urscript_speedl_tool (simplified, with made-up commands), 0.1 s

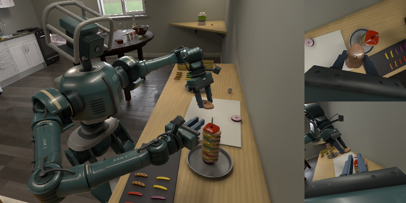R 131 421 565, 72 3 69, 69 1 -72, 14. L 194 441 726, 21 94 -26, -78 1 -62, 51. Base. Camera 704, -4 50 87, 100 9 0

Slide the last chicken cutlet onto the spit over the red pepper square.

right: speedl(in_tool([0.000, 0.000, 0.000, 0.00, 0.00, 0.00]), a=5)
right: rq_move(222)
left: speedl(in_tool([0.057, 0.070, -0.007, 0.06, -0.02, -0.18]), a=5)
left: rq_move(140)
set_base([0.000, 0.000, 0.00])
